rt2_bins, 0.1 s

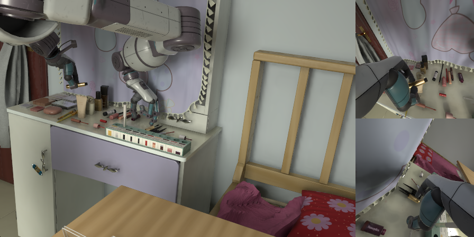R 724 -59 47, 0 12 -99, -1 -99 -12, 43, tips 21 14 150, 21 102 151, 9 54 93. L 611 207 147, 22 -26 -94, -78 -63 -1, 3, tips 24 -41 132, 27 -73 135, 9 -56 79. Base. Camera -440 -879 551, 82 46 -33, 51 -86 8

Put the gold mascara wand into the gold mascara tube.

0 128 128 127 128 128 128 162 128 128 128 128 128 128 128 128 128 128 128 128 128 128 128 255 128 128 128 128 128 128 128 128 128 128 128 128
